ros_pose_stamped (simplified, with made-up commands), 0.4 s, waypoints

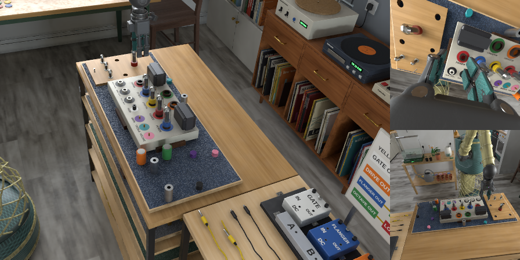R 748 -408 209, 1 0 -100, -37 -93 0, 46. Base. Camera -236 -1509 1096, 59 46 -67, 67 -74 8
pose: {position: {x: 0.7477, y: -0.4078, z: 0.2094}, orientation: {x: 0.982, y: -0.191, z: 0.003, w: 0.001}}
gripper: {position: 0.0459}
base: {forward: 0.0000, left: 0.0000, turn_left: 0.000}

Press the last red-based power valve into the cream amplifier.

pose: {position: {x: 0.8259, y: -0.2771, z: 0.1587}, orientation: {x: 0.982, y: -0.190, z: 0.004, w: 0.000}}
